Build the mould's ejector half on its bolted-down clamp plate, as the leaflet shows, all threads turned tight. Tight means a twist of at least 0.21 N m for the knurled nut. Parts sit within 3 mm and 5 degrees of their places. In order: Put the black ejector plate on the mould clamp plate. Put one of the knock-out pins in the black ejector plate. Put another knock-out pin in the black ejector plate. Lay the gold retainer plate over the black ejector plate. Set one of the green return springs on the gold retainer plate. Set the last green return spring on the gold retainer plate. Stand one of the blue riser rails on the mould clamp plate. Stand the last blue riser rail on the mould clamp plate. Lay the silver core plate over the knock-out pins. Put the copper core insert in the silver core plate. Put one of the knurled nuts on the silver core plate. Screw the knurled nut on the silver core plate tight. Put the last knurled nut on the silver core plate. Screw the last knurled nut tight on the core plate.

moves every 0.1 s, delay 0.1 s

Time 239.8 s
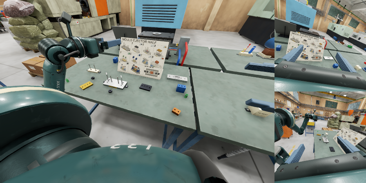C544 R577538300411508545540465585110e609589226 L471530365560506580580489441110e411592297 E531544

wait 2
B500503501
B501506502
B501509502
B501511503
B501514504
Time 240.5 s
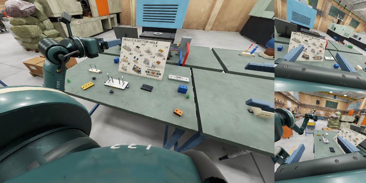C544 R577538300411508545540465585110e609589226 L471530365560506580580489441110e411592297 E531544

B502517504
B502519505
B502521506
B502524506
B503526506
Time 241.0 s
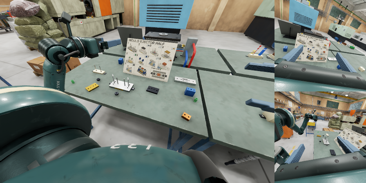C544 R577538300411508545540465585110e608589227 L471529365560506580580490441110e411592298 E531544

B503528507
B503530508
B503531509
B503533509
B504534509
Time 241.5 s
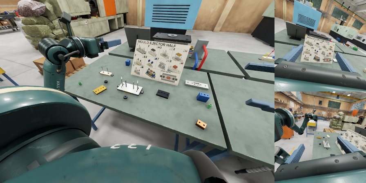C544 R577538300411508545540465585110e609589226 L471530365560506580580489441110e411592298 E531544

B504536509
B504537510
B503538510
B503538510
B504538510
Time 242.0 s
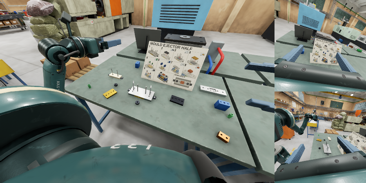C544 R577538300411508545540465585110e609589226 L471530365560506580580489441110e411592298 E531544

B504538510
B504539510
B504539510
B504538510
B504537510
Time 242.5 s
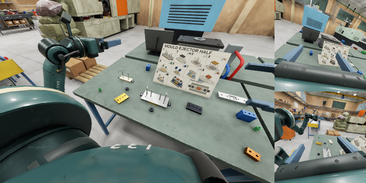C545 R577538300411508545540465585110e609589226 L471530365560506580580489441110e411592297 E531544

B503537510
B503536510
B503535509
B504533509
B504532508
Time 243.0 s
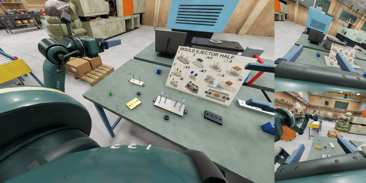C544 R577538300411508545540465585110e609589226 L471530365560506580580489441110e411592297 E531544

B503530508
B502528507
B502526507
B503525507
B503522506
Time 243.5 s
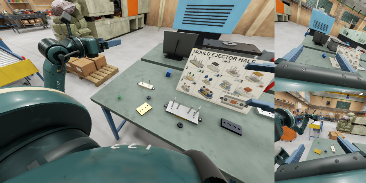C544 R577538300411508545540465585110e609589226 L471530365560506580580489441110e411592298 E531544

B502519505
B501517504
B501515504
B501512503
B501509502
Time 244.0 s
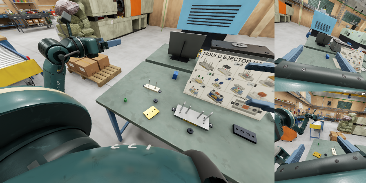C545 R577538300411508545540465585110e609589226 L471530365560506580580489441110e411592297 E531544

B501506502
B501503501
hold
hold
hold
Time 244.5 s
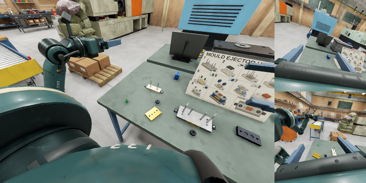C544 R577538300411508545540465585110e609589226 L471530365560506580580489441110e411592298 E531544

hold
E499500
E486501
E458502
E425503
E397504
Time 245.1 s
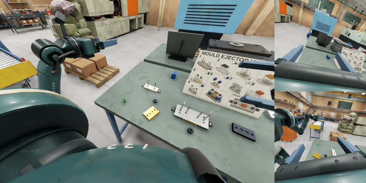C545 R569538307407508536531465588110e608589237 L458529362552506585585489449110e405592288 E525544

E385504
E391504
E416503
E450502
hold
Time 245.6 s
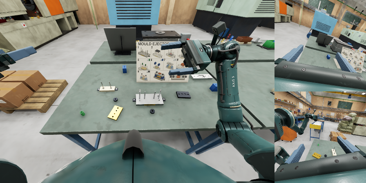C546 R519537331402508482481465592110e589589292 L396529320500506600599489501110e388592229 E494545

hold
hold
hold
hold
hold
R503505503499504498494
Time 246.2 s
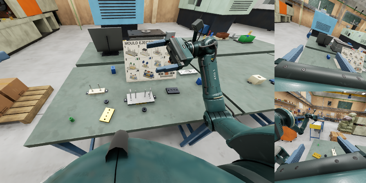C546 R514537332403508478476465591110e586589296 L391529314495506600599489506110e388592224 E491546

R507511506497509496500
R511516508496513495500
R513518509496515494500
R513519510496516494500
R513520510496516494500
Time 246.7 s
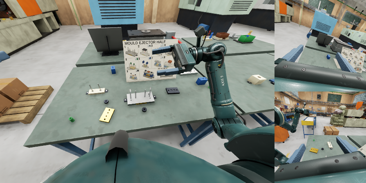C546 R520546337401517501497473596104e595591287 L391529314495506600599489506110e388592224 E491546

R514520510496516494500
R514519510496515494500
R514519510495515494500
R515520510495516494500
R515520510495516494500
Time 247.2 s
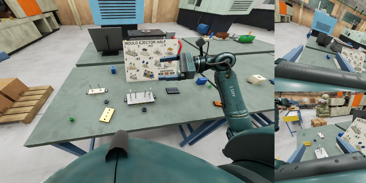C546 R528557342409529529524480595104e604592276 L391529314495506600599489506110e389592223 E491546

R515519510495516494500
R515519510495516495500e507501486
R515519509495516495500e505502487
R516519509494516496500
R516519509494516496500
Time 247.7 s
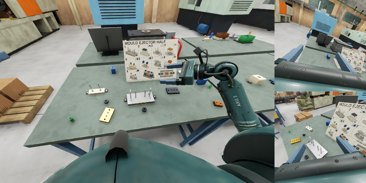C546 R537568348425541551550486585104e608592268 L391529314495506600599489506110e388592224 E491546

R516520509494516496500
R515520509493516497500
R515519508493516497500
R516518508494516497500
R516518508494516498500
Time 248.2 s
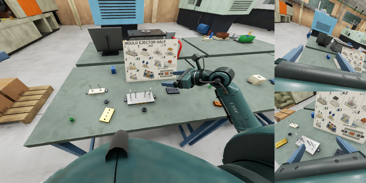C546 R545578353446552566574492567104e609593264 L391529314495506600599489506110e388592224 E491546

R516519507493516499500
R516519507492516499500
R516519507493516499500
R516518507493517499500
R516519506493517499500
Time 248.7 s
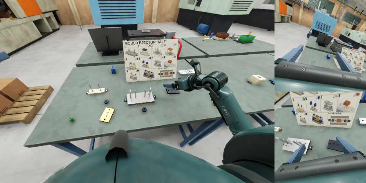C546 R554589357469563571591498542104e606596264 L391529314495506600599489506110e388592224 E491546

R516518506493516499500
R516519506493516499500
R516519507493516499500
R515518506494514499500
R510519506495510499500
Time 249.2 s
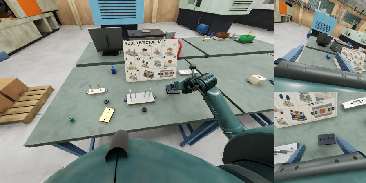C546 R563599360491572569599500513104e601598266 L391529314495506600599489506110e388592223 E491546

R506518507497506499500
R503510504499503500500
R500503501500501500500
hold
hold
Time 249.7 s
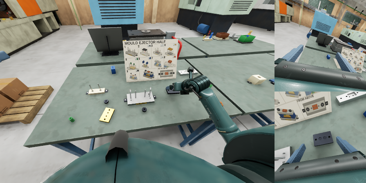C546 R564604362496574567600500507104e600599267 L391529314495506600599489506110e388592224 E491546

hold
R502510508
R503520515
R503524518500501500500
R503523517500501500492
R502520512e492505500
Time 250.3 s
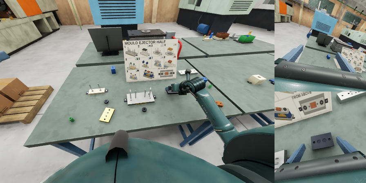C546 R565613369496574567600500506104e597600268 L391529314495506600599489506110e388592223 E491546

R501515507
R500508503
R500503500
hold
hold
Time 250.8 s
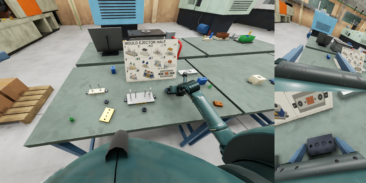C546 R566618371496574567600500506096e596602268 L391529314495506600599489506110e388592224 E491546

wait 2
R500500500500500500460
R500500500500500500460
R500500500500500500460
R500500500500500500460
R500500500500500500490
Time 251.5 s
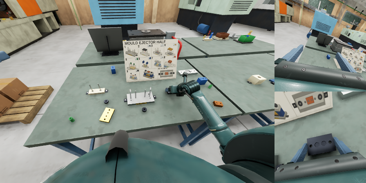C546 R566618371496574567600500506086e596602268 L391529314495506600599489506110e389592224 E491546

R500500500500500500490
R499494500500500500490 L504505504498500500460
R497483499 L510515511495501501460
R491471496 L517524519492502501460
R481464491501499500500 L522531524490503501460
R473462488500498500500 L525535527488503502460
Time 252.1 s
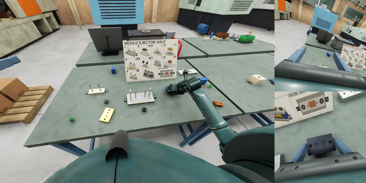C546 R563610369496575567600500506086e595600271 L397537321497515599599491504082e387590225 E491546

R469462487500498500500e501489521 L526537527487503502460
R466464486500498501500e510480525 L526537527488503502461
R465468484500498501500e511476528 L526536527488504502500
R462475482500498500500e506476528 L526536527487504501500
R458483481500498500500e500479527 L526536527487504501500
